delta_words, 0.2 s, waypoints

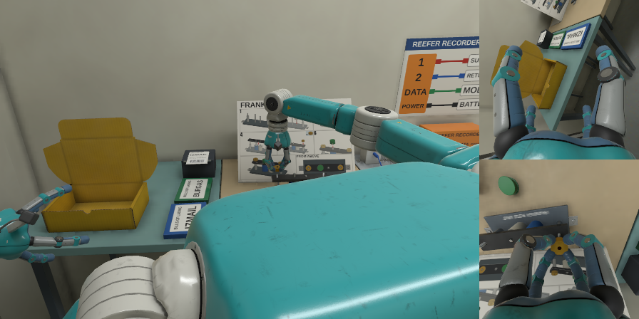R 109 431 933, 0 100 0, -63 0 78, 20, tips 0 -16 122, 17 0 122, 0 17 123, -17 0 122. L -366 349 517, 38 37 85, 87 19 -46, 126, tips 0 73 123, 73 0 123, 0 -73 123, -73 0 123. Base. Camera 532, -1 40 92, 100 3 0

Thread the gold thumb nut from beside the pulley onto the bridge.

R down 2 near 1 tipaway 0 close 15t500509496i487499494m500487494r513499494 L up 1 away 1 tipaway 0 B500500500
